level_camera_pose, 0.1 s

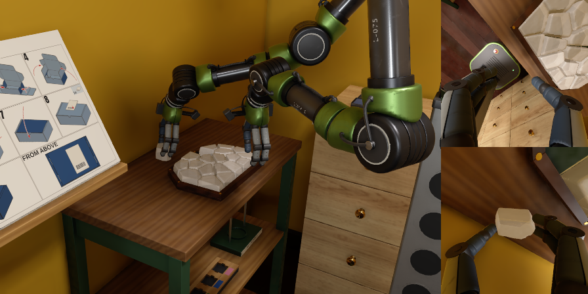R -146 608 1317, -19 98 -7, 33 0 -95, 58, tips 0 -38 145, 12 37 147, -12 37 147. L 103 519 1101, 0 100 0, -27 0 96, 58, tips 0 38 145, 12 -37 146, -12 -37 147. Base. Camera 641, 2 42 91, 100 -4 0
R464652579481598493533500405058t500500500i500500500m500500500 L526630525500600500473500596058t500500500i500500500m500500500 B500500500

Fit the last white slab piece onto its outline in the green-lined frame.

R464652579480598493532500405042t500504500i500497500m500497500 L526630525500600500473500596057
